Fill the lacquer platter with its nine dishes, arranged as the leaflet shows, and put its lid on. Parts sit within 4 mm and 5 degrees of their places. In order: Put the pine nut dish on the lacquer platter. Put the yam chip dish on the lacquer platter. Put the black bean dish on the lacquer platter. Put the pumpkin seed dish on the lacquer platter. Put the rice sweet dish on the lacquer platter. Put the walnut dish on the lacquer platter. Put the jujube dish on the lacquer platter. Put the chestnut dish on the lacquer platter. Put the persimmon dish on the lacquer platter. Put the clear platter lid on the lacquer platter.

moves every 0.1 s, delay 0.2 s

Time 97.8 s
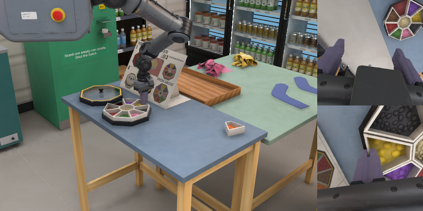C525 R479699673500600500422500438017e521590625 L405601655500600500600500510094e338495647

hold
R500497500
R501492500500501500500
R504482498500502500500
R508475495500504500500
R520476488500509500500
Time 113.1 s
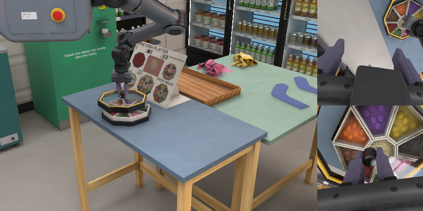C525 R454684661500600500599500490025e516585639 L405601655500600500600500510094e338495647

R504501495
hold
R500499500
R500499500
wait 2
R500500500
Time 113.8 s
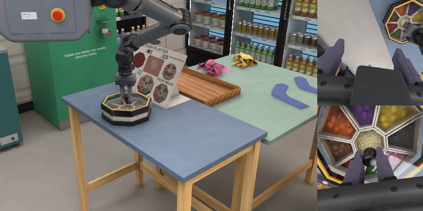C525 R458685656500600500599500488025e521583633 L405601655500600500600500510094e338495647

R500501500
R500504500
R500508501
R500510500
R501511500
R501510500
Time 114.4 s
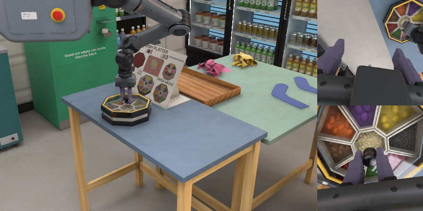C525 R458688656500600500599500488025e520584633 L405601655500600500600500510094e338495647

R500508500
R499504500
R500502500
hold
hold
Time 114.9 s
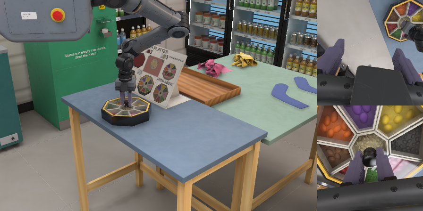C525 R458692656500600500599500488025e519587633 L405601655500600500600500510094e338495647

R500502501500500500519
hold
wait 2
R500501499
hold
R500497500
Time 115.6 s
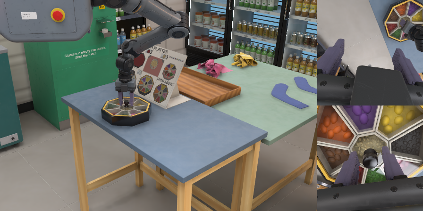C525 R458693656500600500599500488044e519587633 L405601655500600500600500510094e338495647

R500493500
R503484501e506489502
R507475501500500500540
R518467502500500500540
R530464502500500500540
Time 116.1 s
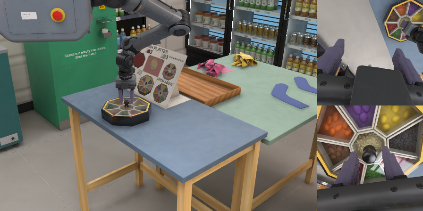C525 R459686657500600500599500488044e521582633 L405601655500600500600500510094e338495647

R544468504500500500540
R551475504499500500540
R553485504
R551493505
R542498504
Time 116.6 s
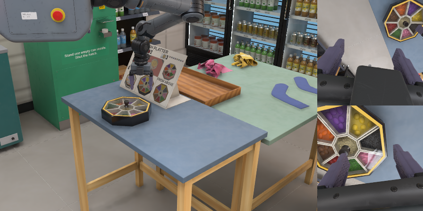C525 R483671658500600500599500488084e535565620 L405601655500600500600500510094e338495647

R531500503
R518500501
R507500500
hold
hold
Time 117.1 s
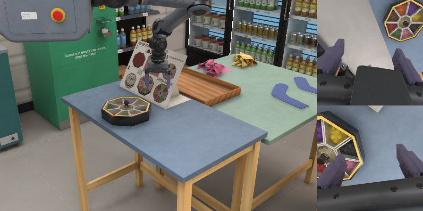C525 R498670660500600500599500488094e538559614 L405601655500600500600500510094e338495647

hold
hold
hold
hold
hold
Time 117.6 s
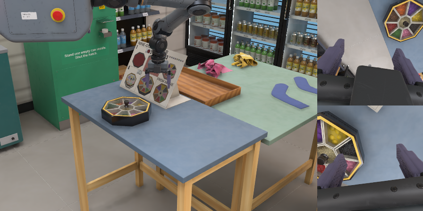C525 R498670660500600500599500488094e538559614 L405601655500600500600500510094e338495647

hold
hold
hold
hold
hold
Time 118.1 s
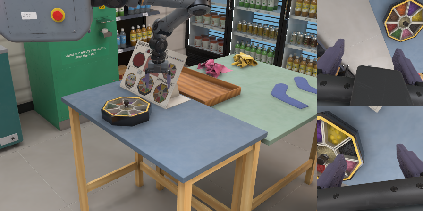C525 R498670660500600500599500488094e538559614 L405601655500600500600500510094e338495647

done
